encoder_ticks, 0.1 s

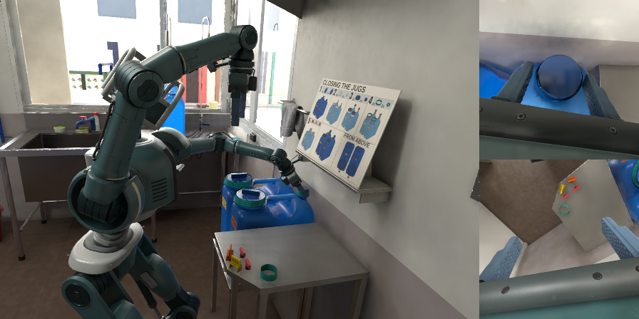R joints 162 1 -127 61 -16 109 -134, 352 -24 1316, 0 0 -100, 0 100 0, 110. L joints 75 67 -79 85 -120 55 40, 604 462 905, 61 15 -78, 23 -97 -1, 68. Torso joints 342. Base. Camera 467 -880 1482, -12 94 -32, 99 14 6
3895,2065,602,2741,1869,3284,527,110,2900,2806,1153,3021,685,2678,2499,68,342,0,0,2048

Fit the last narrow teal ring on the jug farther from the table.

3896,2065,603,2742,1869,3284,528,110,2899,2847,1159,3091,677,2697,2527,68,343,0,0,2048
